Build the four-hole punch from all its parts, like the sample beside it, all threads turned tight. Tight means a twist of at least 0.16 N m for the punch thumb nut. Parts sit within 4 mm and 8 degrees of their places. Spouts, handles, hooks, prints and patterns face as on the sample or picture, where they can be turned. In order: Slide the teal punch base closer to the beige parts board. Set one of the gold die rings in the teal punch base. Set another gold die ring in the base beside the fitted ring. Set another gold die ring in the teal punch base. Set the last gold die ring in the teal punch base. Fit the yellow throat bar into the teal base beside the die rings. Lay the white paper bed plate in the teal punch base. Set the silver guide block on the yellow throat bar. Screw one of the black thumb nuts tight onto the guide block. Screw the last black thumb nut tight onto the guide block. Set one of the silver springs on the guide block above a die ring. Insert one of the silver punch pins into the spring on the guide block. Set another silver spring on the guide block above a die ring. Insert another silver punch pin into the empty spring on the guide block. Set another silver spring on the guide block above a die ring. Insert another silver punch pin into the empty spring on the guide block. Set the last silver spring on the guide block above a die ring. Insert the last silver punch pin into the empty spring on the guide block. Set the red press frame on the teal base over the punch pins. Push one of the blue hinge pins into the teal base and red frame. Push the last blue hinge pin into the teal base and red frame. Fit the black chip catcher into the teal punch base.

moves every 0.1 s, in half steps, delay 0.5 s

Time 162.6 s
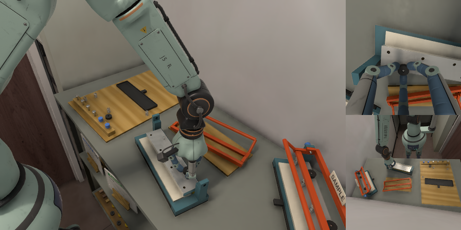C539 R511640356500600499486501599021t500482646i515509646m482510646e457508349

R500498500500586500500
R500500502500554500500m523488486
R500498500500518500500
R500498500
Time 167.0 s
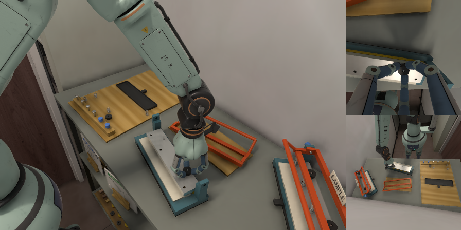C539 R511640357500600498505498400018t500484645i516505646m485512646e457509349

Rt502517491i476492486m516482488
R500498500500506500500t502519490i474491484m519481486
R500498498500538498500t502519490m518480486
R500496498500570498500t502518490i474492484
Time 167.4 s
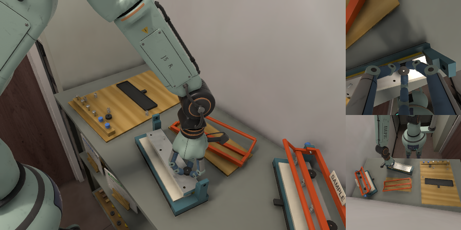C539 R511640357500600499460499409019t500483646i516505646m485512646e457509349

R500496498500584500500t502518490
R500498498500582500500t502518490i473493484
R500498500500552498500t502518490m517479486
R500496500500518498500t502518490i473495484
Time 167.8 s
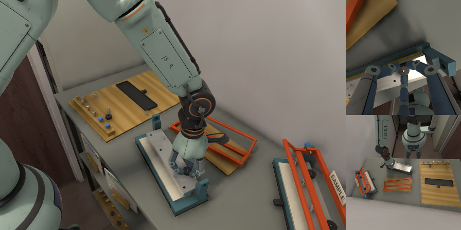C539 R511640357499600499454499411018t500484646i516505646m485511646e458509349

Rt502518490i472495484m515477486
Rt502518490i472496484
Rt502514493i479493489m515485490
R500496500500504500500t501505498i492499497m504494497
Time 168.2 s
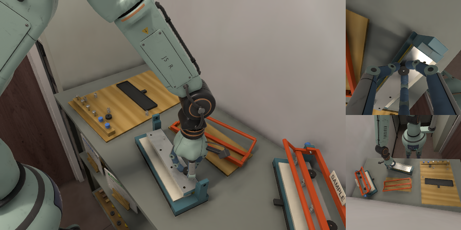C539 R511640357499600499413499450018t500484645i516504646m486512646e458509349

R500498500500498500500t500499500i501501500m499500500
R500498500500462502500t500497500i502502500m497501500
R500498500498422502500t500497500i502502500m496501500
R500498500500406500500i501501499
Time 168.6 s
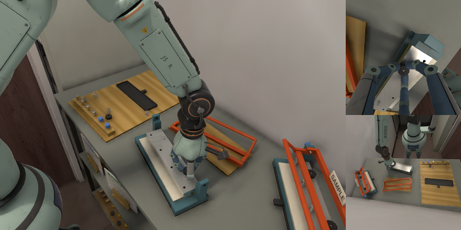C539 R511640357500600499412499453018t500484645i516504646m486512646e457509349

R500500500500400502500
R500500500500400502500
R500500502500402502500t500498500i501503500m499499500
R498500502500402502500i501504501m499498501
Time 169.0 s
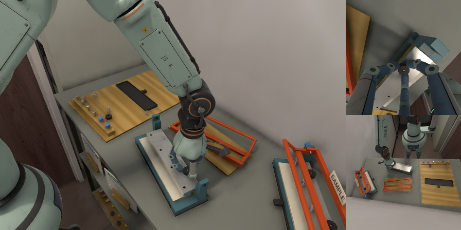C539 R511640357499600499423499437024t500481646i519506646m484514646e457509349

R498500500500400502500t500498501i501504501m498498501
R498500500500402502500
R498500500500402502500
R500500500500400502500t500499500i500501500
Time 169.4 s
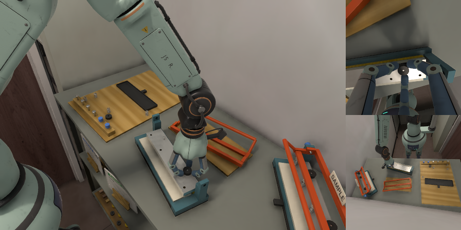C539 R511640357500600498487498401026t500480646i519506646m482514646e457509349

R500500500500408502500i500501500
R500500500500444500500i500501500
R498500500502478500500
hold
